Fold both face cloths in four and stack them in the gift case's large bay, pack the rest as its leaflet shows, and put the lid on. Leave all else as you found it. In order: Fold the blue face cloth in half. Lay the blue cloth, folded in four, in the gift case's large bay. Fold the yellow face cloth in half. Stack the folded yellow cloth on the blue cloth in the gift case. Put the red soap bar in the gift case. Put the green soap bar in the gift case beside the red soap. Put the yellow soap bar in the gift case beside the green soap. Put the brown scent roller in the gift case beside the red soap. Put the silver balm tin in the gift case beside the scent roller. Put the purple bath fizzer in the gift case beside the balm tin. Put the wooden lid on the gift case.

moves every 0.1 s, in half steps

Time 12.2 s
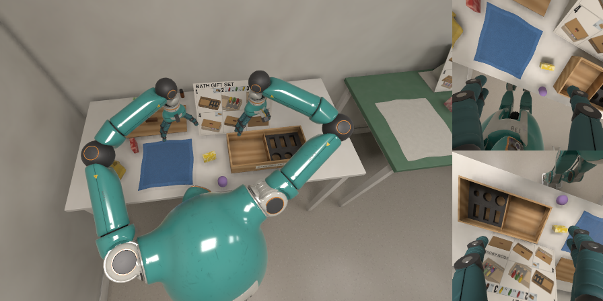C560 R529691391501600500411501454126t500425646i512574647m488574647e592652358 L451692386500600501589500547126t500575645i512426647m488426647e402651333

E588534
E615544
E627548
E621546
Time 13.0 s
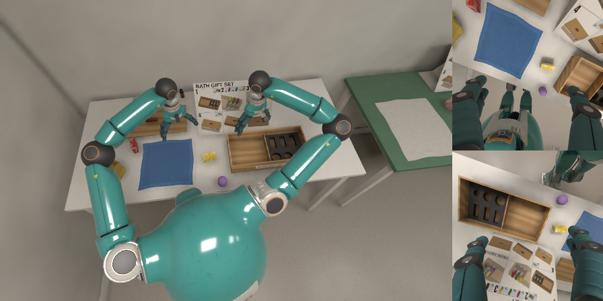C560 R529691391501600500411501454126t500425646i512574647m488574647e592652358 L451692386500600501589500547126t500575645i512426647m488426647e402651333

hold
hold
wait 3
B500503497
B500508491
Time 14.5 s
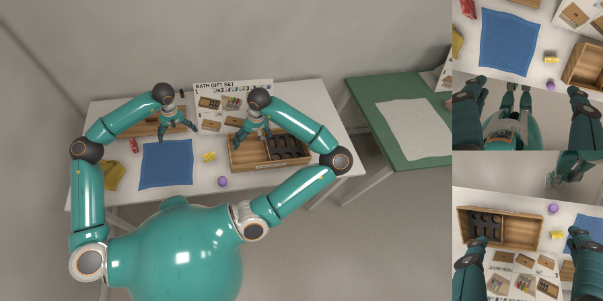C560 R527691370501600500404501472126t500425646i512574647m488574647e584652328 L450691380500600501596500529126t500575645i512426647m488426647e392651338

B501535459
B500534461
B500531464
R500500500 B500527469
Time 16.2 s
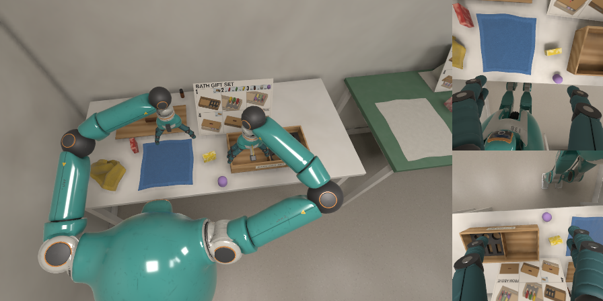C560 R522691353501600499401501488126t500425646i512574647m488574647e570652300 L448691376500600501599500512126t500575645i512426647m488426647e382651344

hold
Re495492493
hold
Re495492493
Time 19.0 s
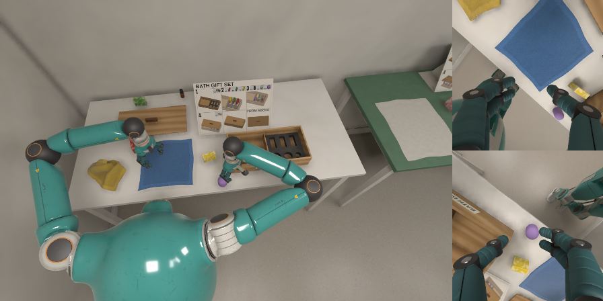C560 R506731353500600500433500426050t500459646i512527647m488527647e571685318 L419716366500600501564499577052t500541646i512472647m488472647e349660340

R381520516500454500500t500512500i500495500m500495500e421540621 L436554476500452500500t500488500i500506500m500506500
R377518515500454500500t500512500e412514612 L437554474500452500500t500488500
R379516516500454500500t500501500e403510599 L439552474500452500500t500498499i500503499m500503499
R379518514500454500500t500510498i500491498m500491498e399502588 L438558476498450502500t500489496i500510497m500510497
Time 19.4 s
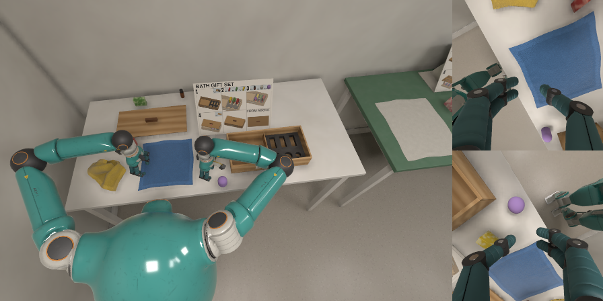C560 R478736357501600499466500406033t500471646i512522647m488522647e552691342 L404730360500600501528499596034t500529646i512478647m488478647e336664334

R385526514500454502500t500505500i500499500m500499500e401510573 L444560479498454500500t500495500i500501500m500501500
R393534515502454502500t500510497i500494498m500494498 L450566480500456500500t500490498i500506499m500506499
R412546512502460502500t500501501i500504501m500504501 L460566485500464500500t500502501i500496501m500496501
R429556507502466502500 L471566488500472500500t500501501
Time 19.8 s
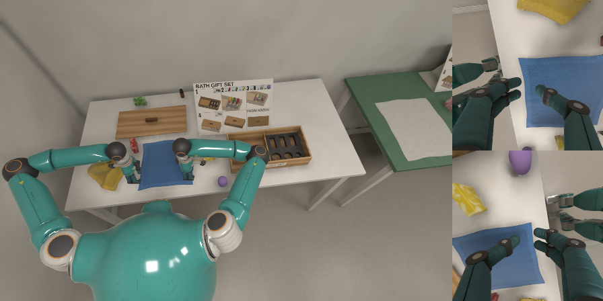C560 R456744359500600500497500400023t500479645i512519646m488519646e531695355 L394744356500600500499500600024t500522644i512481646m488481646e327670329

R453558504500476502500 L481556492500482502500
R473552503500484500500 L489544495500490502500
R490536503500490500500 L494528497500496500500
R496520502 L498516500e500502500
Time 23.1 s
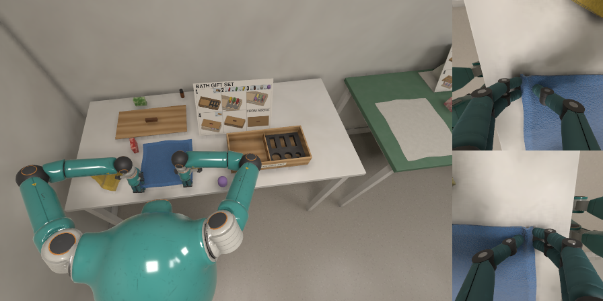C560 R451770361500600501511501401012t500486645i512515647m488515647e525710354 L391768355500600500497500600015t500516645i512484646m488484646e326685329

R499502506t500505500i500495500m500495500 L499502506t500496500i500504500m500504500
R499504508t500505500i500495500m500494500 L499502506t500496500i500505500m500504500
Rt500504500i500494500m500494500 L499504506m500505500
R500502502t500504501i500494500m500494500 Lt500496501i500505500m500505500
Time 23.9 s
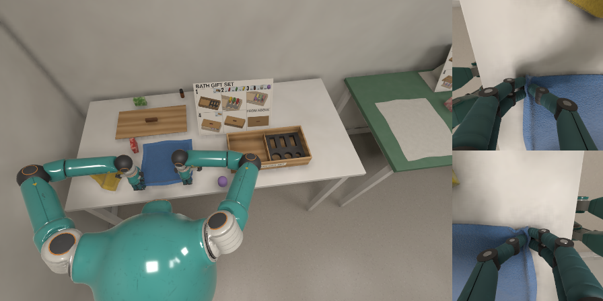C560 R450769362500600501511501401001t500489646i512507648m488507648e525710354 L391768357500600500497500600002t500510646i512490648m488492647e327685330

Rt500508497i500494497m500493496 Lt500500499i500508498m500507499
Rt500518492i500488493m500486493 Li500506498m500508499
Rt500526486i500481489m500479489 Lt500491497i500508497m500507497
Rt500527485i500479488m500478488 Lt500482492i500514493m500513493
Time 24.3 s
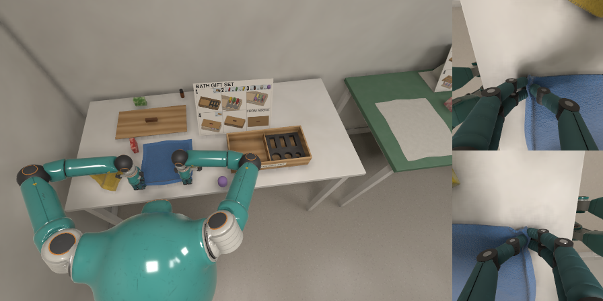C560 R450770362500600501511501401000t500490645i512506647m488506647e525710354 L391768357500600500497500600001t500511646i512493648m488495648e327685330

R500498500i500479489 L498498502t500473486i500521489m500519489
R502486498 L498488500t500473485i500522488m500521488
R502468498 L500470500
R502446500 L502448500
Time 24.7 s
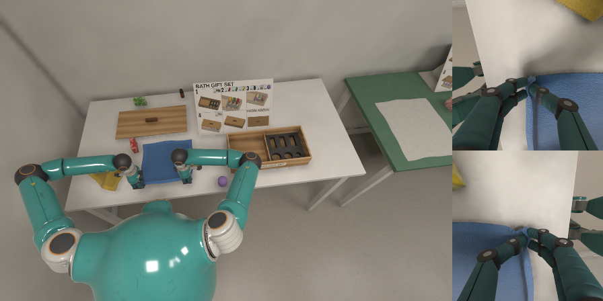C560 R451765362500600501511501401000t500491645i512506647m488506647e525708355 L391763357500600500497500600000t500510646i512493647m488494648e326683329

R504428500 L504428498500498500500
R506414499 L506412499500496500500
R506404499498500500500 L508402499500496500500
R508398497 L510400497498496500500e503442494
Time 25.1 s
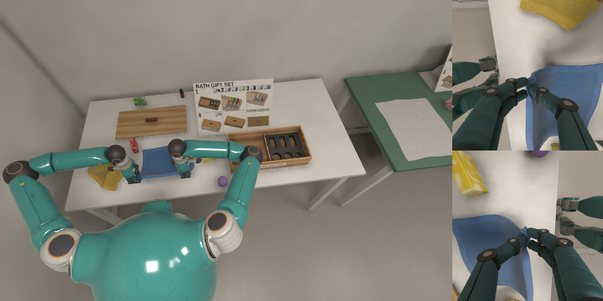C560 R452746362500600500511500401000t500491645i512506647m488506647e526699357 L393744356500600501495499600000t500510646i512493647m488494648e325673328

R510396497e509418509 L513398495498496500500
R512398497500498500500e511408505 L512398497500494502500
R510398497e512402499 L512398497500494502500
R510402497e509412495 L515402496498496500500
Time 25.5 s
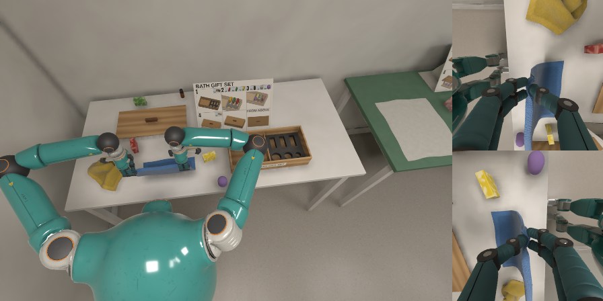C560 R454724362500600501512501401000t500491645i512506647m488506647e528681358 L396722355500600500491500600000t500510646i512493647m488494648e327661326

R512400499498500500500e509412489 L515402496498496500500
R512410497e508426487 L512410497
R508424499e506442487 L512426497500498500500
R506444499e504450486 L508444499500498500500
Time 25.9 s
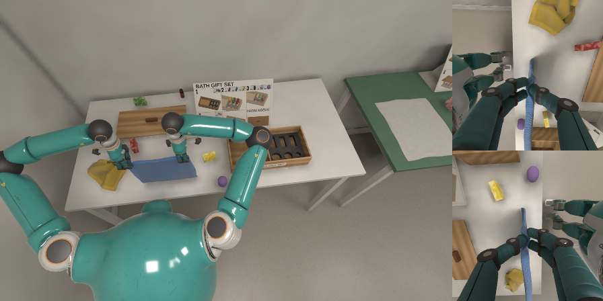C560 R456707361500600500512500401000t500491645i512506647m488506647e529665355 L398706354500600500489500599000t500510646i512493647m488494648e330652325

R504464500e505462489 L506464499
R502484500 L502484500
R500492500
L500496502
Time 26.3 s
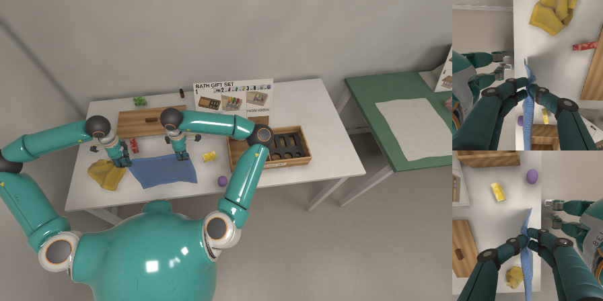C560 R457702361500600500512500401000t500491645i512506647m488506647e529659354 L399701354500600500489500599000t500510646i512493647m488494648e331650325

R500500500 L500498500
hold
hold
L500502500
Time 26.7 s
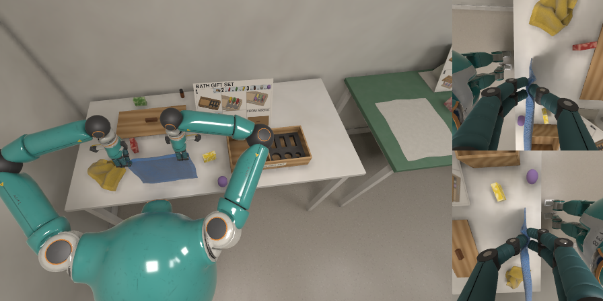C560 R457702361500600500512500401000t500491645i512506647m488506647e529659354 L399700354500600500489500599000t500510646i512493647m488494648e331650325

hold
L500502500
L500502500
hold
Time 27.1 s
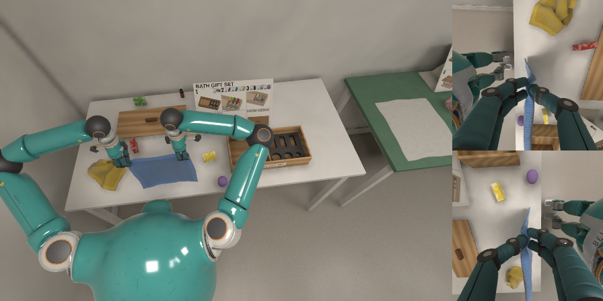C560 R457702361500600500512500401000t500491645i512506647m488506647e529659354 L399701354500600500489500599000t500510646i512493647m488494648e331650325

hold
hold
R501508508 L499508508
R500516518 L496516516500498500500
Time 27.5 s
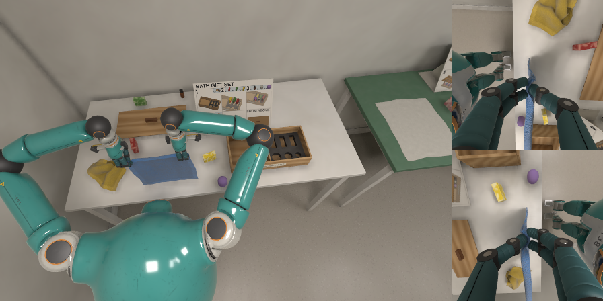C560 R457703362500600500512500401000t500491645i512506647m488506647e529660354 L399702355500600500489500599000t500510646i512493647m488494648e331650325

R498526532 L494526532
R496534548502500502500 L492532547502498500500
R494540566504500502500 L490540563504498500500
R493540578506500501500 L489540575506500501500
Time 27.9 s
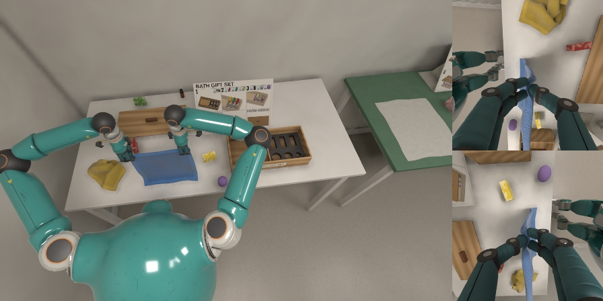C560 R456709372499600501512501401000t500491645i512506647m488506647e528664356 L397708364500600501487499599000t500510646i512493647m488494648e332654328

R492538586506500501500 L488538585506500501500
R489536589508500501500 L487536589508500501500
R489536589510500501500 L487536589508500501500
R489538587510500501500 L487540587510500501500
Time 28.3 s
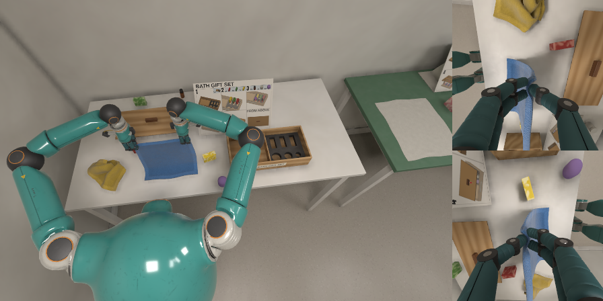C560 R454718393499600506512506401000t500491645i512506647m488506647e523669359 L394717385499600506488494599000t500510646i512493647m488494648e337660334

R490546583510500501500 L490548583510500501500
R490552579512500501500 L491554577512500501500
R493560576514500502500 L491560573514500502500
R491564571514502502500 L490566569514500502500
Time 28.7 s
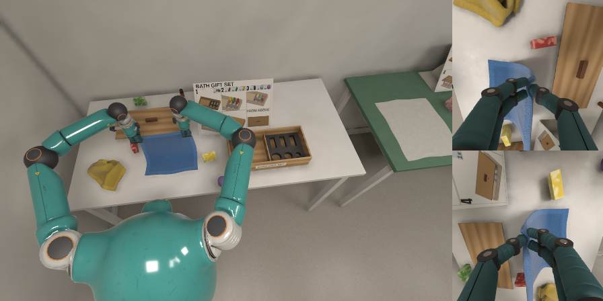C560 R452730409498599514512514402000t500491645i512506647m488506647e517675361 L392728402498599514488486598000t500510646i512493647m488494647e342668339

R492568569514502502500 L492568568514500502500i500521489
R492566568516500502500 L492566566514500502500
R493558558514500502500 L493558558514500502500
R494548548512500501500 L492550547512500501500
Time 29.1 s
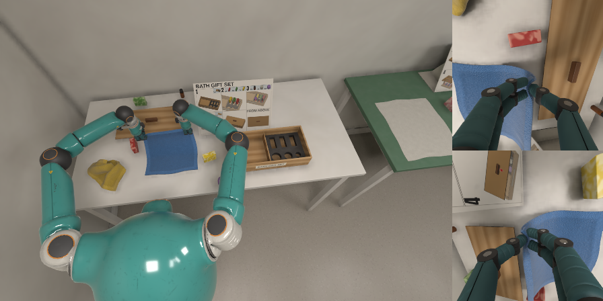C560 R450743423497597522512523403000t500491645i512506647m488506647e511683363 L391742415497597522488478597000t500510646i512493647m488494647e348676343

R496534536508500501500 L494536536510498501500
R497522522506500501500 L497522522
R501510510 L499510510
R502504502
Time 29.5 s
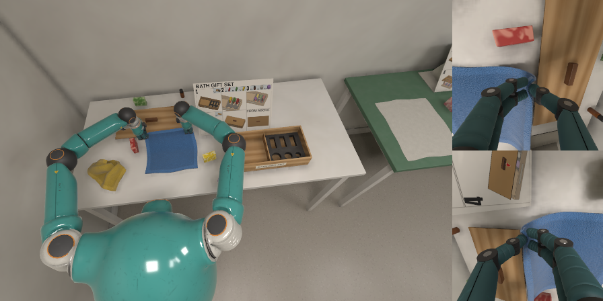C560 R450747427497597526512526404000t500491645i512506647m488506647e508686363 L390746420497597525487475596000t500510646i512493647m488494647e350680344

hold
hold
R501500488498500500500 L499500488498500500500
R503502474494500499500 L503502474496500500500e485490494
R508506453490500499500 L506504452492502499500e477488491
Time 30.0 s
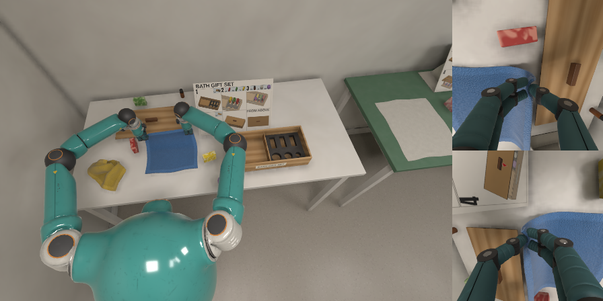C560 R450747424497597524512524404000t500491645i512506647m488506647e509686363 L391746417497597524488476596000t500510646i512493647m488494647e349679343

R510508433488500499500 L508506432488500499500e469490486
R512508419486500498500 L510508421486500498500
R512510415484502498500 L510512417484500498500
R512516417482502498500e529498491 L510516417482500498500
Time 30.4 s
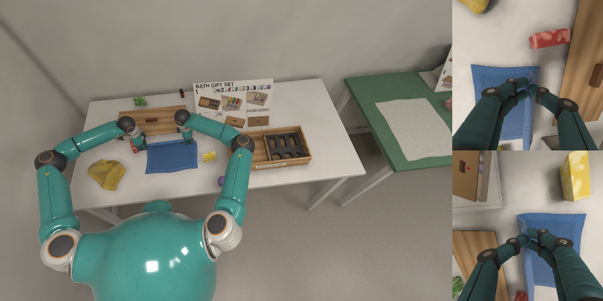C560 R452749408498599515512515402000t500491645i512506647m488506647e517686361 L393748401498599515488485598000t500510646i512493647m488494647e342678340

R509522423484500498500 L509520423484500498500
R508530431484500498500 L508528431484500496500
R510536437486500498500 L508536436486500498500
R506538446490500497500 L506536446490500499500
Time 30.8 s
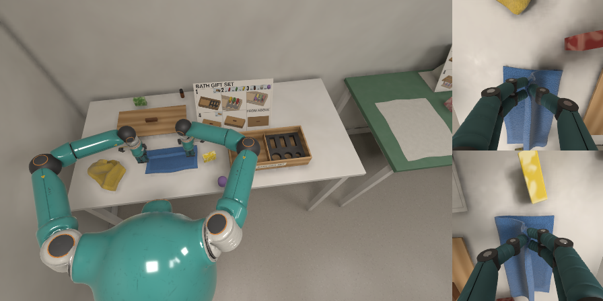C560 R454755392499600504512504401000t500491645i512506647m488506647e522688360 L395754385500600504488496599000t500510646i512493647m488494647e338680338

R505538456492500499500 L505536456492500499500
R504536468494500499500 L504536468
R505532478 L503532476
R502524486 L502524484
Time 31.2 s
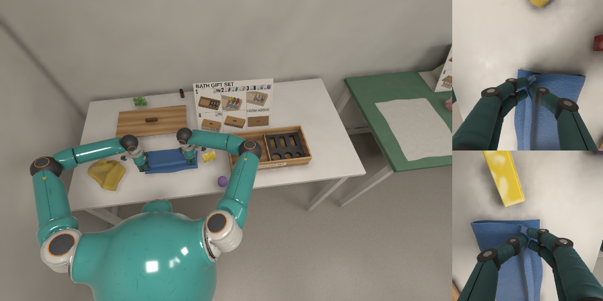C560 R455763385500600500512500401000t500491645i512506647m488506647e524692359 L396761378500600501488499599000t500510646i512493647m488494647e336683337

R501516490 L501516492
R500508496 L500508496
hold
hold
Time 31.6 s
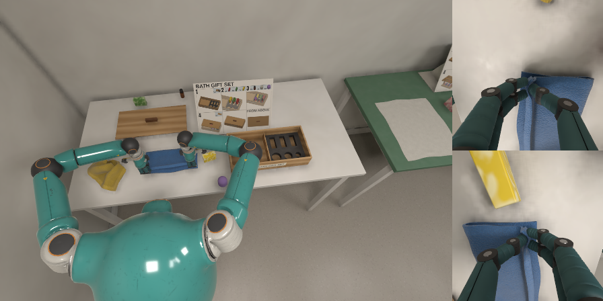C560 R455765384500600500512500401000t500491645i512506647m488506647e524694358 L396764376500600501488499599000t500510646i512493647m488494647e336684337

hold
hold
hold
L500498500
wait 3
Rt500521488i500484491m500483491 Lt500477487i500518490m500517490
Rt500504496i500501497m500500497 Lt500491494i500505495m500504495
Rt500483500i500520500m500520500 Lt500507499i500491499m500489499
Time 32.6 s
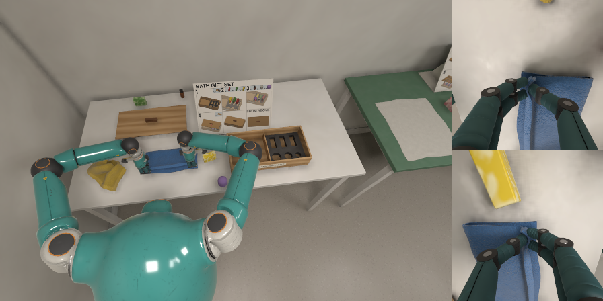C560 R455765384500600500512500401000t500491645i512507647m488507647e524694358 L396764376500600501488499599000t500510645i512492647m488493647e336684337

Rt500475501i500525500m500525500 Lt500513501i500486500m500485500
Rt500474501i500526500m500526500 Lt500515501i500485500m500484500
Rt500486500i500514500m500514500 L500498500t500510501i500490500m500490500
Rt500495500 Lt500504500i500496500m500496500
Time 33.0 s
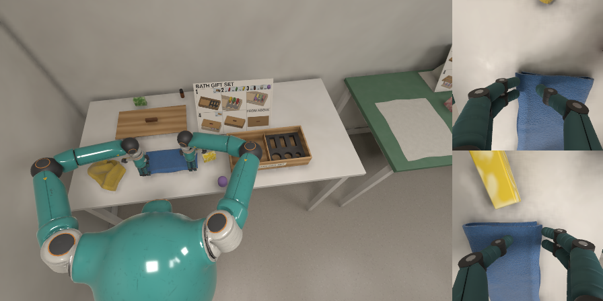C560 R455765384500600500512500401049t500466645i512532646m488532646e524694358 L396763376500600501488499599028t500523645i512478646m488478646e336684336

Rm500501500
R500500498t500501500 Lt500499500m500501500
L500500498i500501500m500501500
R500498496 L500500496
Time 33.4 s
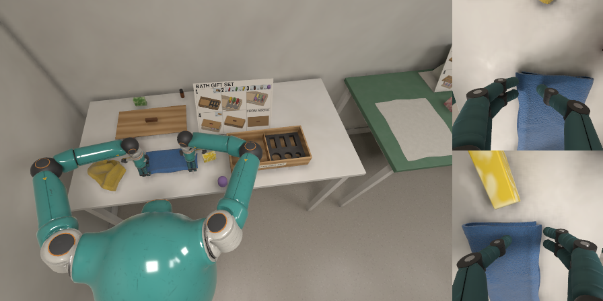C560 R455765383500600500512500401050t500466645i512533647m488533647e524694358 L396763376500600501488499599028t500523645i512478646m488478646e336684336

R500498496 L500498496
R501490494 L499490494
R499478492500498500500 L495474489
R493460495500490500500 L482456486498502500500
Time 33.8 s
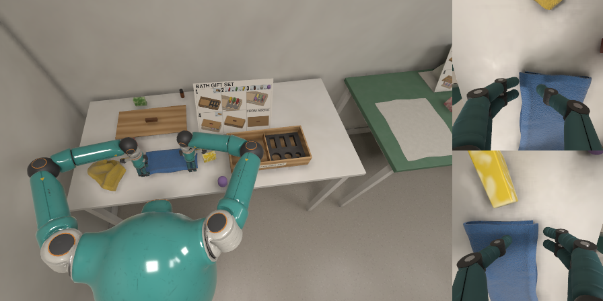C560 R455762382500600500513500401050t500466645i512533647m488533647e525692358 L395760374500600501488499599028t500523645i512478646m488478646e335683336

R484444502500476500500 L466444484498506500500
R474438511500456500500 L450446480500508500500
R466444518500436500500 L437462474500512500500e451466456
R457456519500422500500 L429482467498514500500e448474449
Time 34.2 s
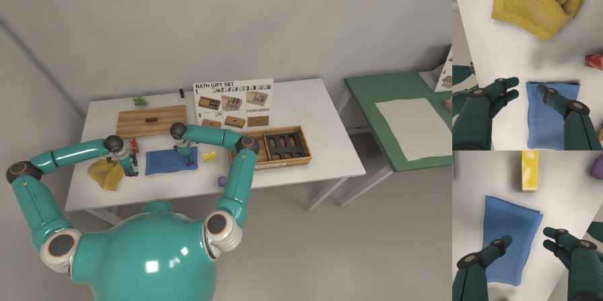C560 R451751384500600500542500409050t500466645i512533647m488533647e521686360 L386750370500600501494499600028t500523645i512478646m488478646e326675328

R447470520500418500500 L428498463498516500500
R441486519500418498500 L426508459498516500500
R435494518500416498500 L424510459500516500500
R434500516500416500500 L426510459500514500500
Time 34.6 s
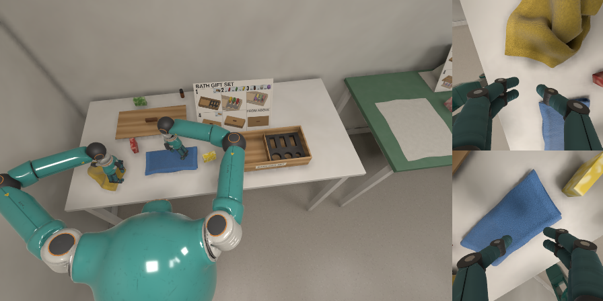C560 R438747388501600499586499450050t500466645i512533647m488533647e508684363 L370751362500600500505500600028t500523645i512478646m488478646e315673315

R434500516502418500500 L427510457498514500500
R440500517502426500500 L434510462498514502500
R450500514502438500500 L445508469500512502500
R467502508500456502500 L462506479500508500500
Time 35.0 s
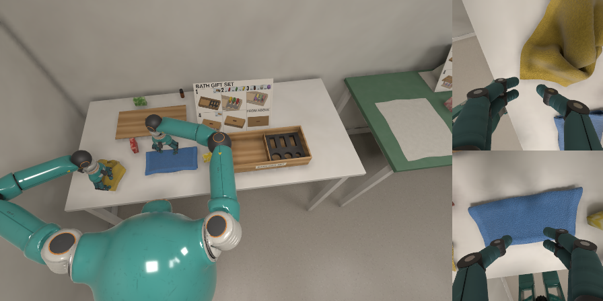C560 R424747392501600500600499505050t500466645i512533647m488533647e494685364 L355753353500600500516500599028t500523645i512478646m488478646e307672303

R483500504500478502500 L481502490
R494498503500492500500 L495500495
hold
hold
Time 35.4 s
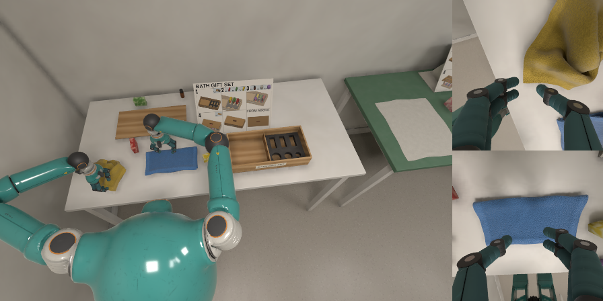C560 R423747392500600499599500512050t500466645i512533647m488533647e491684363 L353753352500600500517500599028t500523645i512478646m488478646e306671300

hold
R502512498
R502526498
R500546498
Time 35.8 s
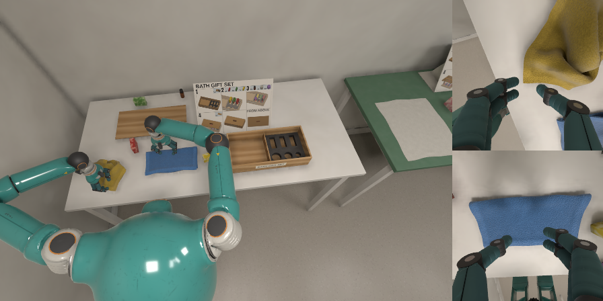C560 R423750392500600500599500512050t500466645i512533647m488533647e492686363 L353753352500600500517500599028t500523645i512478646m488478646e306671300

R498562498502498502500
R500568498
R502562498
R500550498
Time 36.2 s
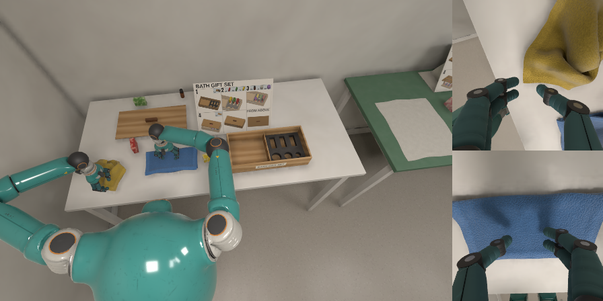C560 R423764392500600500599500513050t500466645i512533647m488533647e491693363 L353753352500600500517500599028t500523645i512478646m488478646e306671300

R500538498
R500526500
R500516500
R500508500
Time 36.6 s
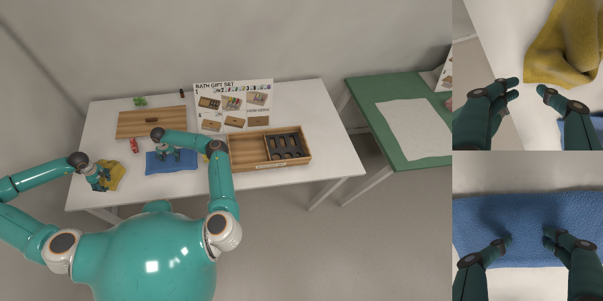C560 R423769391500600500599500513050t500466645i512533647m488533646e491696362 L353753352500600500517500599028t500523645i512478646m488478646e306671300

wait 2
R500504500t500505500i500495500m500495500
R500506500
hold
R500506500t500505500i500495500m500495500
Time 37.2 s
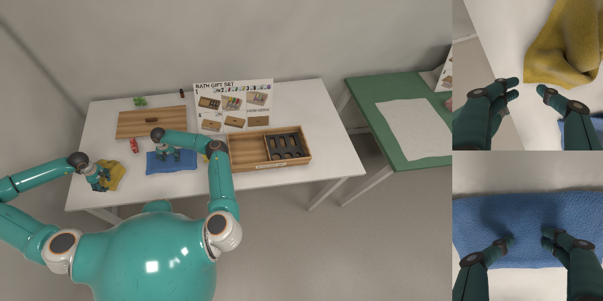C560 R423769391500600500599500513044t500469645i512531647m488531646e491696362 L353753352500600500517500599028t500523645i512478646m488478646e306671300

Rt500505500i500495500
R500508500t500505500i500495500m500495500
Rt500505500i500495500m500495500
Rt500505500i500495500
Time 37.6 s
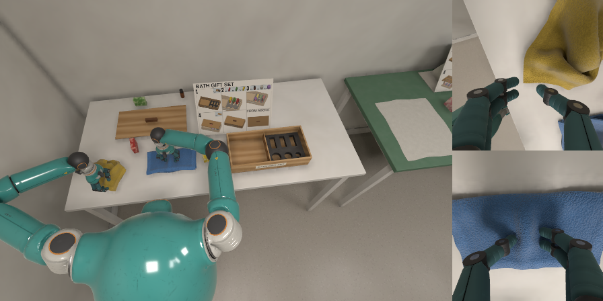C560 R423769392500600501599500513035t500474645i512526646m488526646e491696362 L353753352500600500517500599028t500523645i512478646m488478646e306671300

Rt500505500i500495500m500496500
Rt500505500i500495500m500496500
Rt500505500m500496500
Rt500505500i500496500m500496500
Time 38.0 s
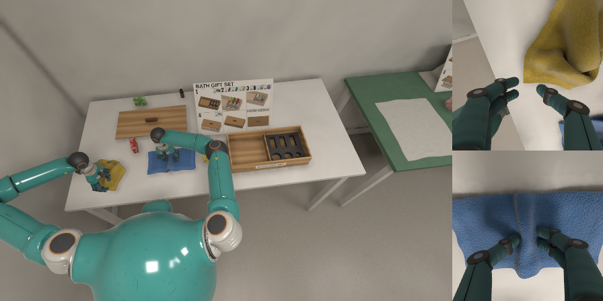C560 R423769392500600501599500513026t500479645i512522646m488522646e491697362 L353754352500600500517500599028t500523645i512478646m488478646e306671300

Rt500505500i500496500m500496500
Rt500505500i500496500
Rt500505500i500496500m500496501
Rt500505500i500496500
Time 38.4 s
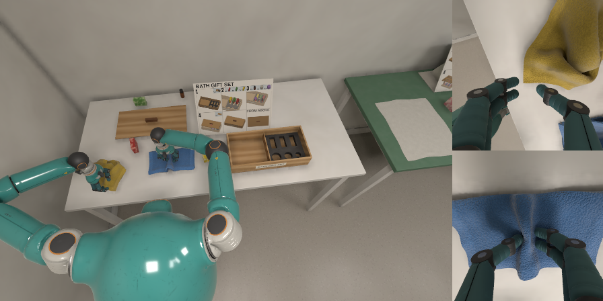C560 R423769392500600501599500513018t500484646i512519646m488519646e491697362 L353753352500600500517500599028t500523645i512478646m488478646e306671300

Rt500505500i500496500m500496500
Rt500505500i500496500m500495500 L500500502
Rt500505500i500495500m500495500
Rt500501500m500495500
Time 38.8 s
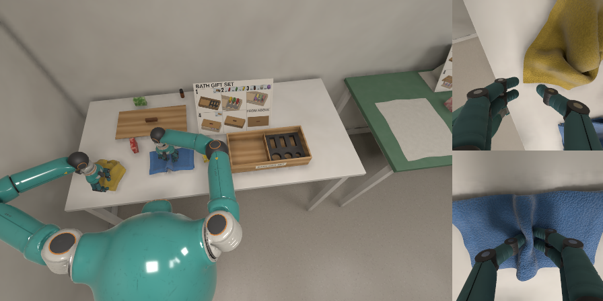C560 R423769392499600501599500513011t500488646i512516647m488517647e491696362 L353753352500600500517500599028t500523645i512478646m488478646e306671300

Ri500495500m500494500
Ri500494500m500494500
R500508498m500493499
Ri500493499m500498499
R498508500i500496499m500499499
Rt500511495i500491496m500491496
Rt500520490i500485493m500483493
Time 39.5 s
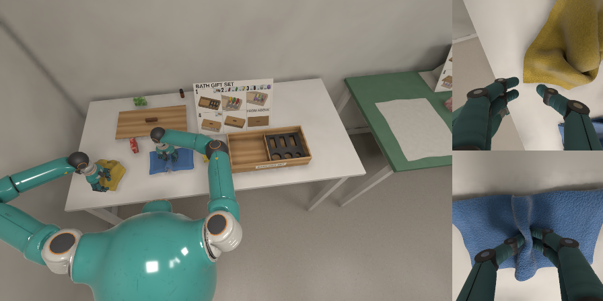C560 R423769392500600501599500513009t500487646i512513647m488514647e491696362 L353753352500600500517500599028t500523645i512478646m488478646e306671300

R500506498t500526485i500479490m500478490
Rt500524487m500480491
hold
Ri500481491
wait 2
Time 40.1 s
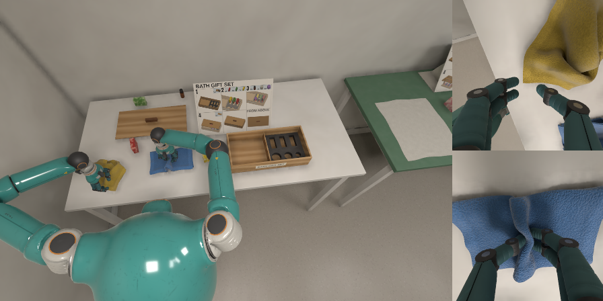C560 R423769392500600501599500513004t500490644i512511646m488511646e491696362 L353753352500600500517500599028t500523645i512478646m488478646e306671300

R502490500
R504478498
R508456501
R512436499
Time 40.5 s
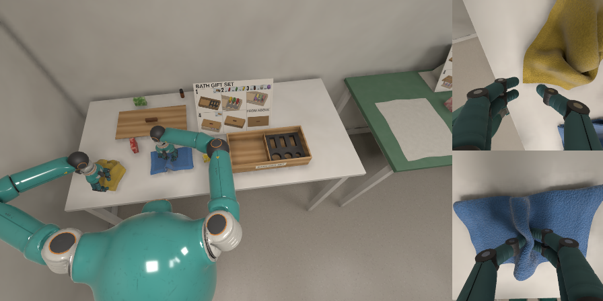C560 R424764391500600500599500513004t500490644i512511646m488511646e492694363 L353753352500600500517500599028t500523645i512478646m488478646e306671300

R518414500
R524404501
R534400502
R542404503
